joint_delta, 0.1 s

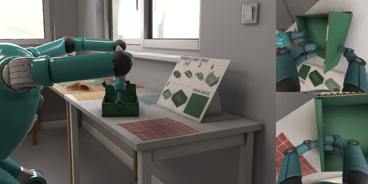R joints 124 45 -77 95 95 -90 6, 514 -23 37, -1 -1 -100, 31 95 -2, 4, tips 0 -12 128, 12 9 129, -12 9 129. L joints 131 70 -91 82 -45 76 105, 570 137 118, -16 -50 -85, 29 80 -52, 57, tips 0 54 145, 12 -21 129, -12 -19 129. Torso joints 270. Base. Camera 65 -1405 365, 36 92 -17, 93 -36 -1

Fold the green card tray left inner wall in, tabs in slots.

R497499498499498502498496t500515491i500488494m500488494 L493498502497507496494497t500498501i500500500m500501500 B500500500
